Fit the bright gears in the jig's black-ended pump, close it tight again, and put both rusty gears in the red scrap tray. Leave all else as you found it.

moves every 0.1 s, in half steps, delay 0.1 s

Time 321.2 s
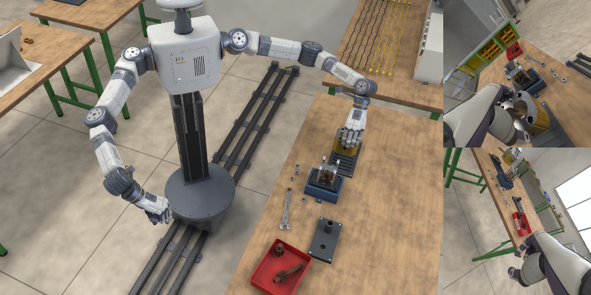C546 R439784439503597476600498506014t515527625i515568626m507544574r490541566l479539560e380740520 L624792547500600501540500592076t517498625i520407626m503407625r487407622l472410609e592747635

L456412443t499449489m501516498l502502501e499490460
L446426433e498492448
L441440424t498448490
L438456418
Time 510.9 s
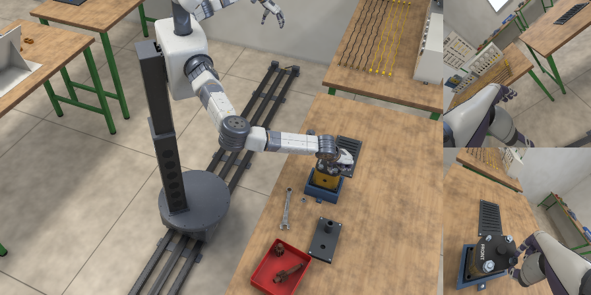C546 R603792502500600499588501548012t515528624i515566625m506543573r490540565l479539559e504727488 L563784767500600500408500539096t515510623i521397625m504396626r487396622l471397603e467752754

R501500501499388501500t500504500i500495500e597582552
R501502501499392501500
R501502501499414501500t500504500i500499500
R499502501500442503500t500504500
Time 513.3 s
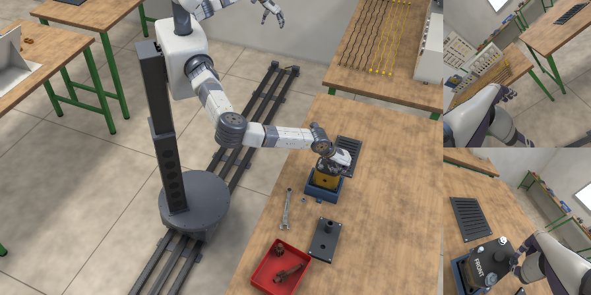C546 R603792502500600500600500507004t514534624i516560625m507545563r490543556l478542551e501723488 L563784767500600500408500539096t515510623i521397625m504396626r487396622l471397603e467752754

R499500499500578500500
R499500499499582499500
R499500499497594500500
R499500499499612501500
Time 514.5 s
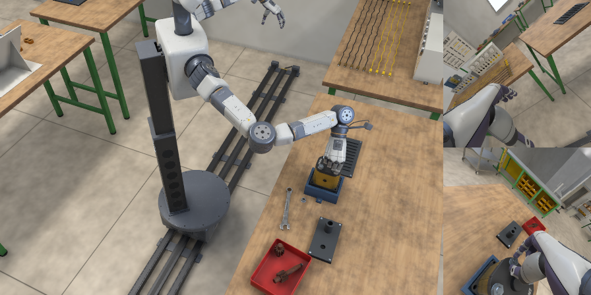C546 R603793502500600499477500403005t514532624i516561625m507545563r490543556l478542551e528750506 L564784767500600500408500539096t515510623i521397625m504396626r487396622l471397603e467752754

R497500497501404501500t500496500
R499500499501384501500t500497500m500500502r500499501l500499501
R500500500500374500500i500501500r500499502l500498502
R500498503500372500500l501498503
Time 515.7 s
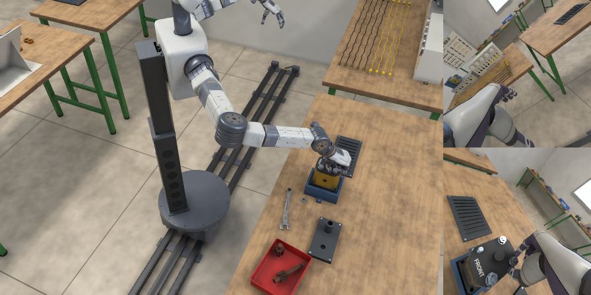C546 R603793502499600499599501517013t515527624i515567625m506543571r490541564l478539559e501722488 L563784767500600500408500539096t515510623i521397625m504396626r487396622l471397603e467752754

R503498500501422499500m500500502r500500502
R501500501501418499500m500500502r500499501
R501500501500406500500m500501502
R501500499499388501500t500503500i500497500e593584551
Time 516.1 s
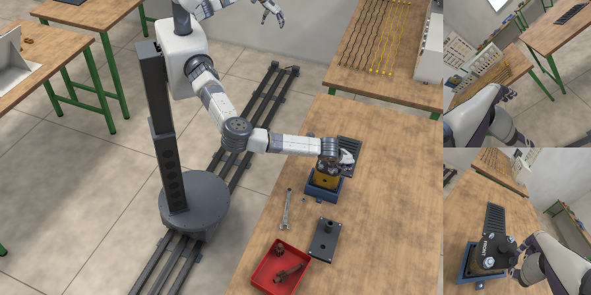C546 R603793502500600500576500564012t515527624i515566625m506543573r490540566l478539560e505729489 L563784767500600500408500539096t515510623i521397625m504396626r487396622l471397603e467752754

R501502501500392500500t500505500i500496500
R503502503501410501500i499500500
R500502503500438503500t500504500i500501500
R499498501497462503500t500499500i500499500
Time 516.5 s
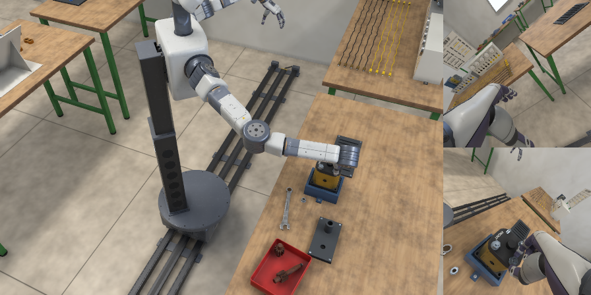C546 R603793502501600501520499598007t515532624i515564625m506544575r490540566l478539560e523743500 L563784767500600500408500539096t515510623i521397625m504396626r487396622l471397603e467752754

Rt500504499i501493499m500500499l501501499
R499500499497500500500t500510497i501489497m500500497r500500497l501501498
R499502499499526501500t501514496i502487496m500500497l501500497
R500502497499554501500t501513496m500500497r500500497l501500497
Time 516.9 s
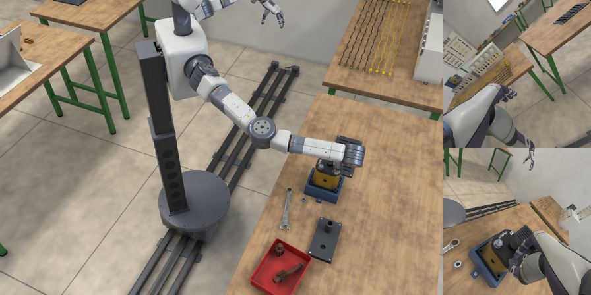C546 R603793502501600500511500599005t515532624i516560625m506544573r490540564l479540558e529743505 L563784767500600500408500539096t515510623i521397625m504396626r487396622l471397603e467752754

R499500496500586500500t502514496m500500497r500500497
R497500497499610499500i501488496m500500497r500500497l500500498
R499500499501610499500m500500497r500500497l500500498
R499500499501598499500t502512496m500500497r500500497l500500498
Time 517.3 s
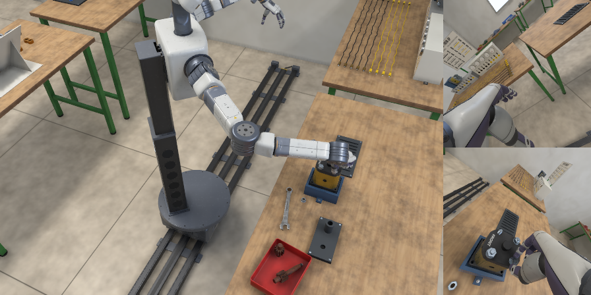C546 R603793502499600499565502576003t515534624i515561625m507544569r491540561l479539555e513738493 L563784767500600500408500539096t515510623i521397625m504396626r487396622l471397603e467752754

R499500499501588499500
R499500499499582499500i502487496m500500497r499501498l500501498
R499500499499576499500e478468493
R499500499499572499500m500500497
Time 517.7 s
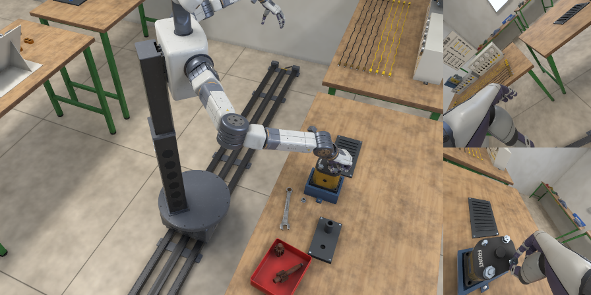C546 R603793502499600499596501527004t514534624i515561625m507544565r490540558l479540552e502725488 L563784767500600500408500539096t515510623i521397625m504396626r487396622l471397603e467752754

R499500499500572497500m500501498r500501499l500501499
R499502499499576499500
R500500500499582499500
R500500500499586499500r500502499l500501499
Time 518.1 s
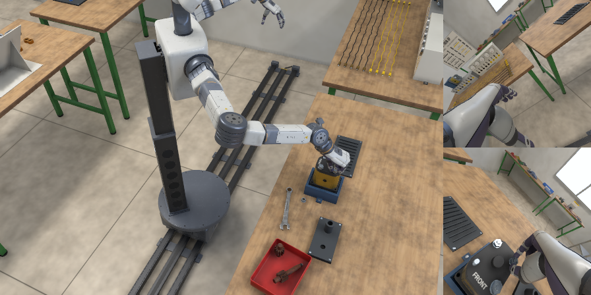C546 R603793502500600500597500477004t515534624i515561625m507545563r490541557l478541551e501722488 L563784767500600500408500539096t515510623i521397625m504396626r487396622l471397603e467752754

R500500500500600500500
R500500497500616500500
R501500499499626501500
R500500500499630501500
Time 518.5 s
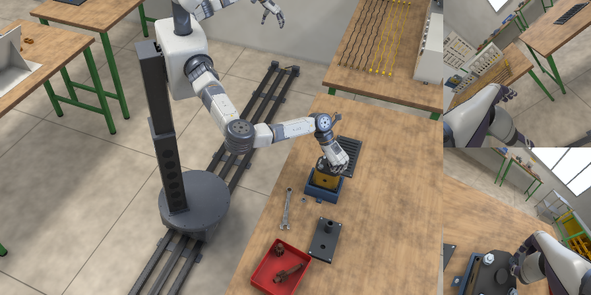C546 R603793502501600501559500419004t515533624i516560625m507545563r490543556l478542551e508733490 L563784767500600500408500539096t515510623i521397625m504396626r487396622l471397603e467752754

R500500500499628501500e599586578
R499500501499620501500t502510497i501491497e592556579
R499500501497572503500t501504499i500497499
R499500501498514504500t501499500i500501500
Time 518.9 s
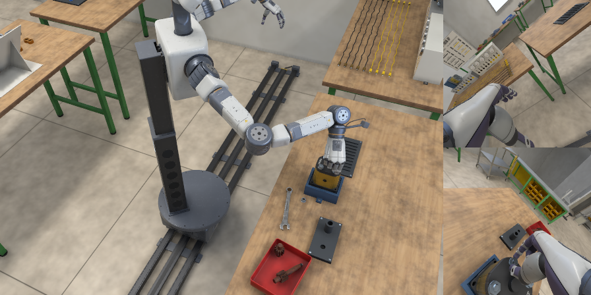C546 R603793502501600500481500402005t514533624i516560625m507545563r490543556l478542551e526750503 L563784767500600500408500539096t515510623i521397625m504396626r487396622l471397603e467752754

R497500500500458503500t501497500i500503500
R499500499500422500500t501496500i500503500e441460445
R499500499500396500500t500497500
R499500499501380501500
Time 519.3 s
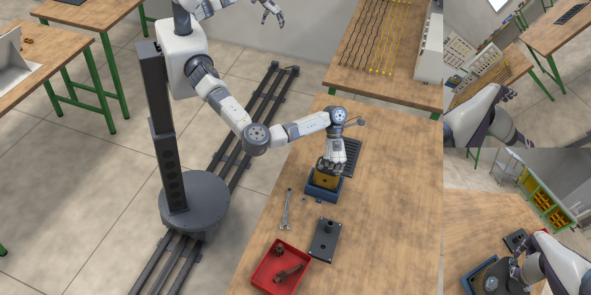C546 R603793502500600499512499401010t515529624i516563625m507545563r490543556l478542551e523748501 L563784767500600500408500539096t515510623i521397625m504396626r487396622l471397603e467752754

R499500501501372501500
R499498501501374499500i500501500m500500502r500499502l500499501
R500498500501388499500m500501504l501497503
R500498500501404499500
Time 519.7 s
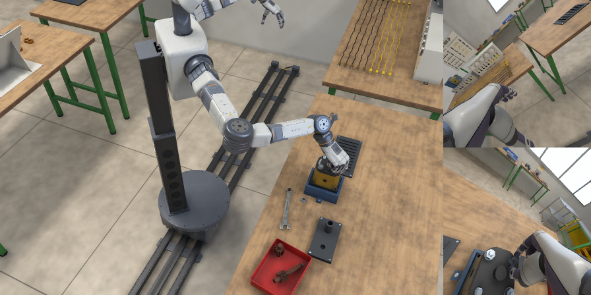C546 R603793502499600499576500435011t515528624i516564625m507545564r490543556l478542551e507731490 L563784767500600500408500539096t515510623i521397625m504396626r487396622l471397603e467752754

R503500500503412500500m500498506r500500502l501499505
R503500500503420500500i499500500r500497503
R503498497501424499500r500498503
R502498496501428499500r500499503
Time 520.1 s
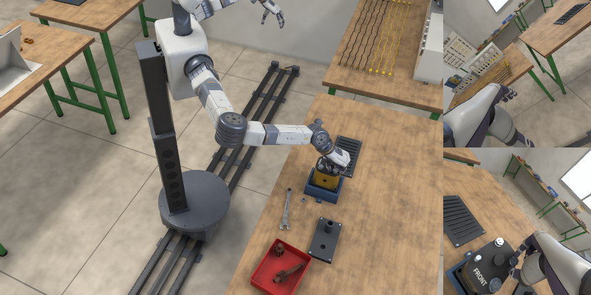C546 R603793502499600499600501497011t515528624i515566625m507543570r490540560l479540556e501723488 L563784767500600500408500539096t515510623i521397625m504396626r487396622l471397603e467752754

R503500497501428499500
R503500500501424499500m499500502r500500502l500500502
R501500501501422499500r500500502
R501498501500414500500t500499500m500500502r500500502
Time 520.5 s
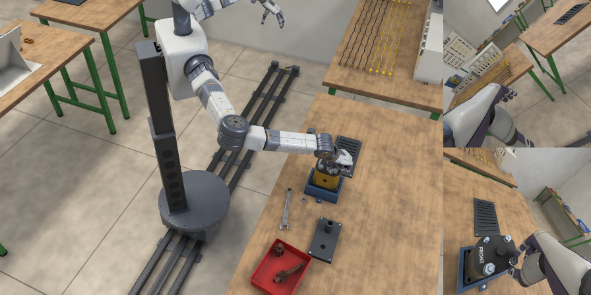C546 R603793501500600500589501546011t515528624i515566625m506543572r490540563l479540558e503726488 L563784767500600500408500539096t515510623i521397625m504396626r487396622l471397603e467752754

R501500501500398500500m500501502r500500502
R501500501500388500500t500504500i500495500l500499501e601580557
R501504501500400500500m500500501
R501502501499420501500i501494500
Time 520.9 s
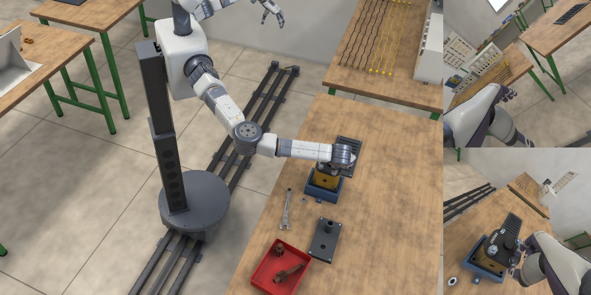C546 R603793501501600500540500592009t515530624i515564626m506544574r490540565l478539559e515740494 L563784767500600500408500539096t515510623i521397625m504396626r487396622l471397603e467752754

R499500501497448503500t500503500i500500499
R496498501497470503500t500503500
Rt500502499i500496499
R499500499499496501500t501507498i502490498m500500498r500501499l501501498
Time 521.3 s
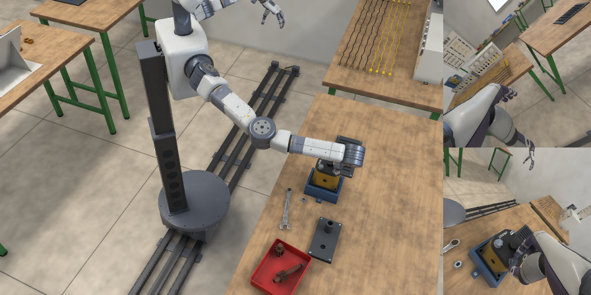C546 R603793502500600500509500600006t515532624i515562625m506543574r490540565l478539560e529743504 L563784767500600500408500539096t515510623i521397625m504396626r487396622l471397603e467752754

Rt502512496i503485496m500500497r500500497
Rt501513496i502485495m500500497l501500497
Rm500500497r500500497l501500497
R499500499500502500500m500500497r500500497
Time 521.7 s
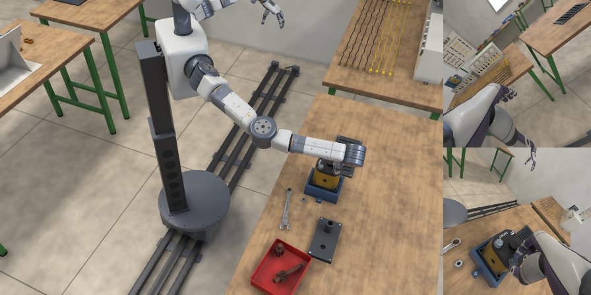C546 R603793502500600499508501600004t515533624i516560625m506543571r491540563l479539557e530743505 L563784767500600500408500539096t515510623i521397625m504396626r487396622l471397603e467752754

R499500499500506500500m500500497r500500497l500500498
R500502497500526500500m500500497r500500497l500500498
R500502497500552500500
R499500496499584499500t502512496m500500497r499501498l500501498
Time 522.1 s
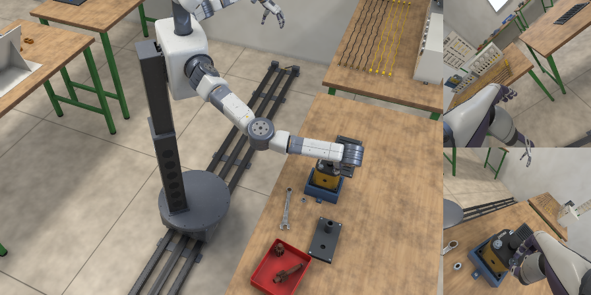C546 R603793502500600499519501598004t514533624i516560625m507544567r491540559l479539554e528743503 L563784767500600500408500539096t515510623i521397625m504396626r487396622l471397603e467752754

R499500496499608499500
R500500497501610499500m500500497r500501498l500501498
R499500499503598497500
R499500499501586499500
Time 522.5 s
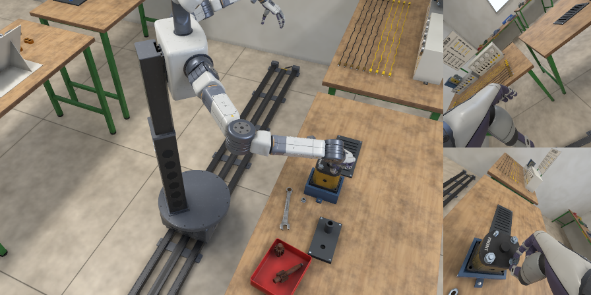C546 R603793502499600499576501565004t514533623i516560625m507544564r490541557l479541552e509734491 L563784767500600500408500539096t515510623i521397625m504396626r487396622l471397603e467752754

R499500499500580497500t502511497m500501499r499502499l500501499
R499502499500576497500e473468492
R497500497500572497500
R499500499500572500500
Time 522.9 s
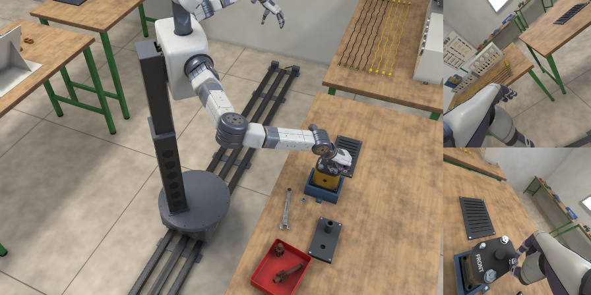C546 R603793502500600499599500517004t514533624i516560625m507545563r490542556l478542551e501723488 L563784767500600500408500539096t515510623i521397625m504396626r487396622l471397603e467752754

R499502499500576500500
R497502500500580500500
R497500500499584499500
R499502499500598500500
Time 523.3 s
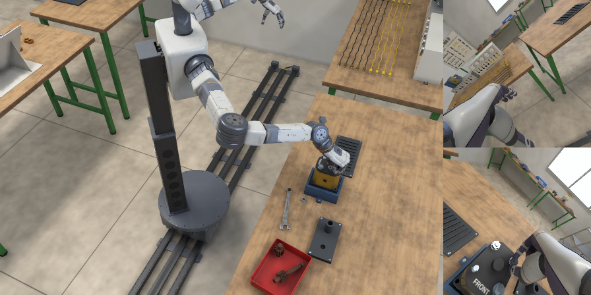C546 R603793502500600500594500466004t515534624i516560625m507545563r490542556l478542551e501724488 L563784767500600500408500539096t515510623i521397625m504396626r487396622l471397603e467752754

R499500499500614500500
R499500499500626500500
R499500499499628501500
R499502501499628501500
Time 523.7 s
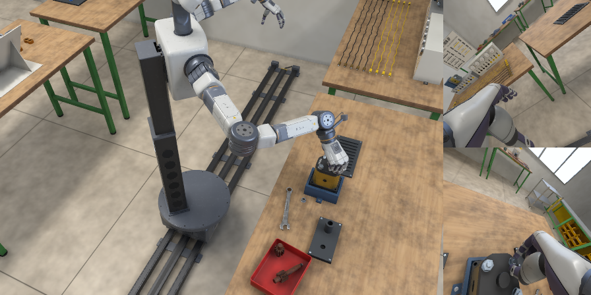C546 R603793502501600501544500410005t515532624i516559625m507545563r490542556l478542551e511737492 L563784767500600500408500539096t515510623i521397625m504396626r487396622l471397603e467752754

R497502503499624501500t502511497i502489497
R497500503499584501500t501505499i501496499e567532558
R497500503498528504500t500499500i500501500
R499500501499468501500t500497500i499503500
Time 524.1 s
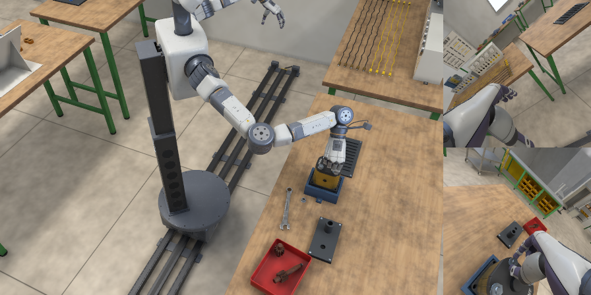C546 R603793502501600500477500403005t515532624i516560625m507545563r490542556l478542551e528751505 L563784767500600500408500539096t515510623i521397625m504396626r487396622l471397603e467752754

R499500499500428500500t500496500i499503500
R499500499500398500500
R499500499500382500500i500502500m500500502r500499502l500499501
R500500500501372501500i500502500r500497503
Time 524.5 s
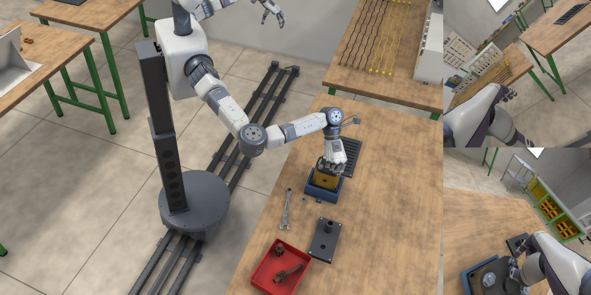C546 R603793502500600499517499401011t515528624i515563625m507545563r490542556l478542551e520746498 L563784767500600500408500539096t515510623i521397625m504396626r487396622l471397603e467752754

R500500503501372501500l500499501
R500500503501384499500m500500502r500500502l500500501
R500500500501400499500r500500501l501500501
R501500499503412500500m500500502r500501501l501500502
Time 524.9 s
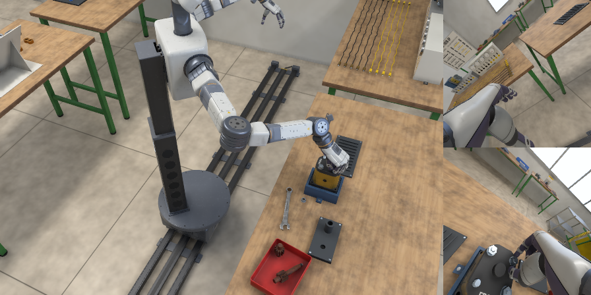C546 R603793502499600499589500454012t515528624i515565625m507544565r490540559l478541552e505728489 L563784767501600500408500539096t515510623i521397625m504396626r487396622l471397603e467752754

R503500500503418500500m500500502r500500501
R503500500501424499500
R500502500501428499500i501497499r500500501l500499501
R501500499501428499500m500499501
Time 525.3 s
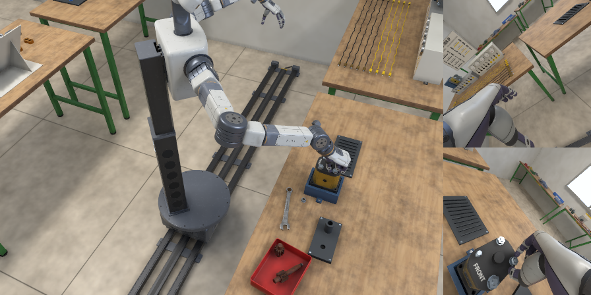C546 R603793502499600499600501507012t515528624i515566625m507544567r490540560l478541554e501722488 L563784767500600500408500539096t515510623i521397625m504396626r487396622l471397603e467752754

R501500499501424499500
R503500500501420499500
R501500501500416500500i499501500m499500502r500500502l501500502
R501500501500402500500
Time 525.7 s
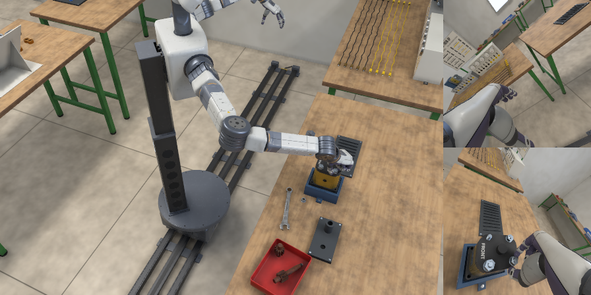C546 R603793502500600500583500555011t515528624i516565625m507543568r490540561l478540555e504727489 L563784767500600500408500539096t515510623i521397625m504396626r487396622l471397603e467752754

R501500501500390500500t500505500i500497500m500500506r500500505l501499505e595584554
R501502501500396500500m500500505
R501502501499414501500i500496500l500500502
R499502501497444503500t500504500i500497500
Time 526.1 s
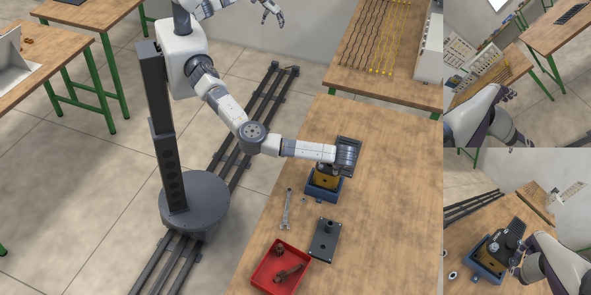C546 R603793502501600501529499596006t515532624i515563625m506543574r490540566l479539560e520742497 L563784767500600500408500539096t515510623i521397625m504396626r487396622l471397603e467752754

R499498501497468503500i500496500
Rt500503499i500498499
R499500499499504501500t501509497i501493498m500500497r500500497l500500498
R499502499499532501500t501514495i502489496l501500497
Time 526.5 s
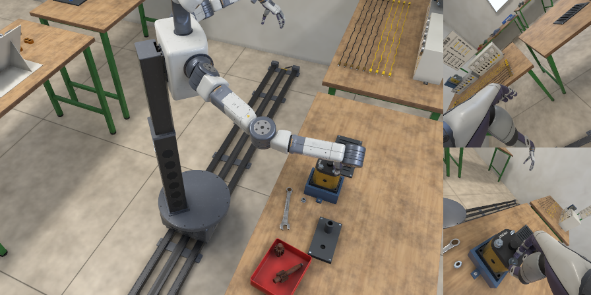C546 R603793502500600500510500600005t515532625i515561625m506543574r490540566l479539559e530744505 L563784767500600500408500539096t515510623i521397625m504396626r487396622l471397603e467752754

R500500497499560501500i502489496m500500497r500500497
R497498497499592499500t501514496i502488496m500500497r500500497l501501497e396452422
R497498497500612497500t503513496m500500497r500500497
R497498500501608499500m500500497r500500497l500500498
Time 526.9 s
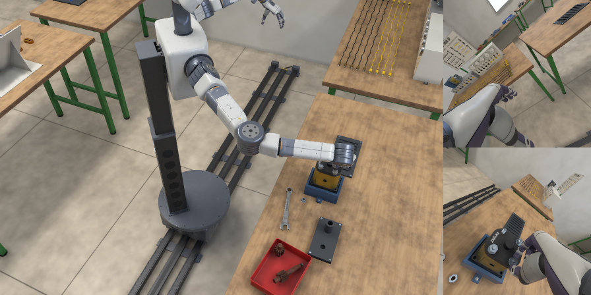C546 R603793502499600499553501585003t514534624i516561625m506544570r490540562l479540555e518741496 L563784767500600500408500539096t515510623i521397625m504396626r487396622l471397603e467752754

R500500500501592499500m500500497r500500497l500500498
R500500500500582497500
R499500499500578497500m500500497r500501497l500501498
R499500499499574499500
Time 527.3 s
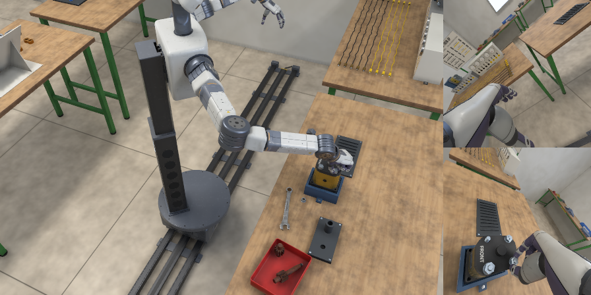C546 R603793502499600499593501538003t514534624i516561625m507544567r490540559l479540553e503727488 L563784767500600500408500539096t515510623i521397625m504396626r487396622l471397603e467752754

R499500499500570500500m500500497
R499500499500570500500m500501498r500501499l500501499
R497500500500574500500
R500500500499580499500
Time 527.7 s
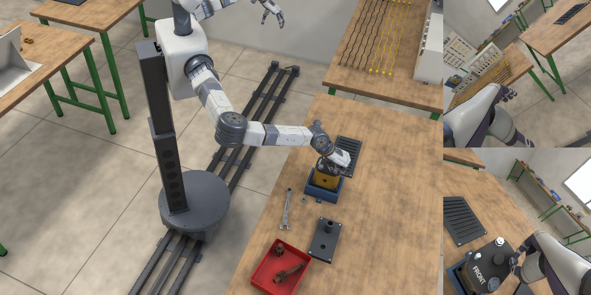C546 R603793502499600500600501496003t514534624i516561625m507544563r490541557l478541552e501722488 L563784767500600500408500539096t515510623i521397625m504396626r487396622l471397603e467752754

R500500500499586499500r499501499
R500500500500602500500
R499500499500618500500
R500500500499626501500
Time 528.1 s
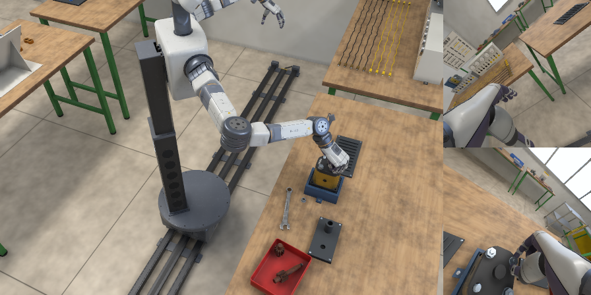C546 R603793502500600501575500433004t514534624i516561625m507545563r490542556l478542551e505729489 L563784767500600500408500539096t515510623i521397625m504396626r487396622l471397603e467752754

R500500500499628501500e594604563
R500500500500626503500
R500498500500620503500t503511497i501491497e592554579
R499498501498574504500t501505499i500497499
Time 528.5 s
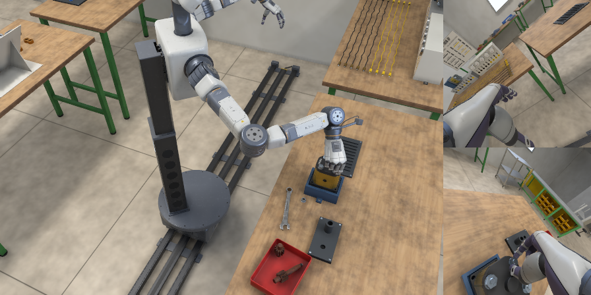C546 R603793502501600501499501400004t514533624i516560625m507545563r490543556l478542551e521748499 L563784767500600500408500539096t515510623i521397625m504396626r487396622l471397603e467752754

R499498501497520503500t501500500i500501500
R497498500499464501500t501497500i500503500
R497498500499426501500t501497500i500503500
R499498499497396500500
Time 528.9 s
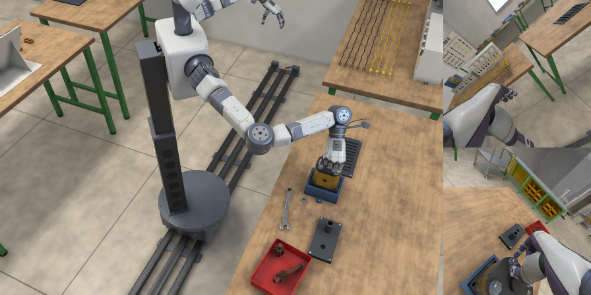C546 R603793502500600499486499401007t514531624i516562625m507545563r490542556l478542551e526750504 L563784767500600500408500539096t515510623i521397625m504396626r487396622l471397603e467752754

R499500499497382500500
R499500499497374500500
R499500501499374499500i500499500
R499500501500384497500
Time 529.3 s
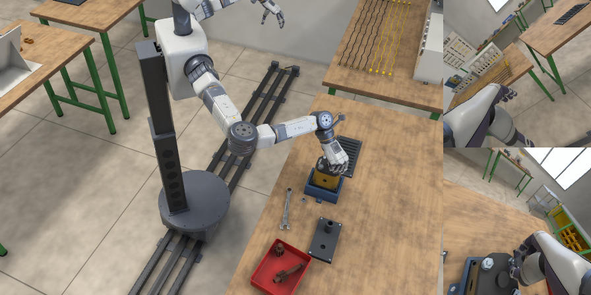C546 R603793501501600497566497425010t515529624i516564625m507545563r490543556l478542551e511737492 L563784767500600500408500539096t515510623i521397625m504396626r487396622l471397603e467752754

R499500501501400499500
R499500499501412499500t499499500e468458492
R501500499501422499500
R501500499502430496500
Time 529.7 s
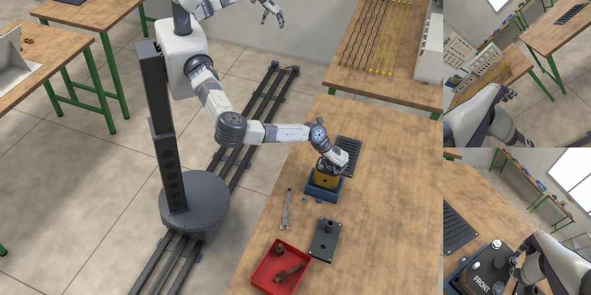C546 R602793502503600498598497483010t515530624i516565625m507545563r490543556l478542551e501722488 L563784767500600500408500539096t515510623i521397625m504396626r487396622l471397603e467752754

R500500497502438496500
R499500496500440497500
R502500496501438499500
R503500497501432499500
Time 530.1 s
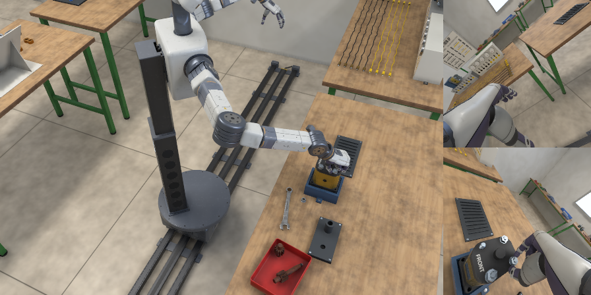C546 R603793502505600500597496526010t514529624i516564625m507545563r490543556l478542551e499722487 L563784767500600500408500539096t515510623i521397625m504396626r487396622l471397603e467752754

R503500500501430499500
R501500501501426499500
R501498501501412499500
R503500500501398499500
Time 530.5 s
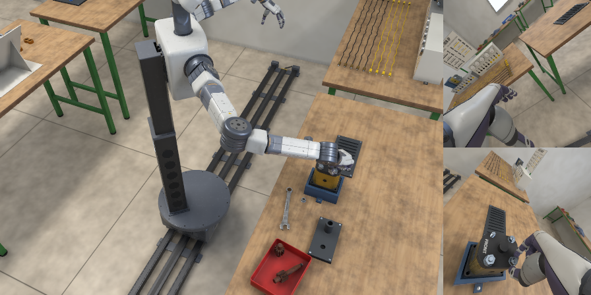C546 R603793501504600504573495568010t514529624i516564625m507545563r490543556l478542551e505729489 L563784767500600500408500539096t515510623i521397625m504396626r487396622l471397603e467752754

R503502500501402499500
R501504501503416500500
R499502501501440501500e591510566
R497500503500462503500
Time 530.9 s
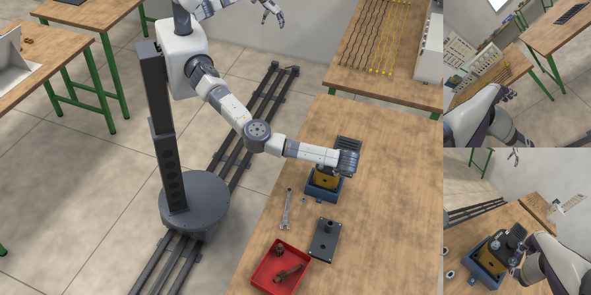C546 R603793502503600508520491598010t514529624i516564625m507545563r490543556l478542551e524743500 L563784767500600500408500539096t515510623i521397625m504396626r487396622l471397603e467752754

R499496499497482503500t501499500i500501500m500499504r500498503l500499501
Rr500498506l501498505
Ri500502500m500498505r500498506l500499504
Rt500499500i499501500m500500506r500500503l500499502
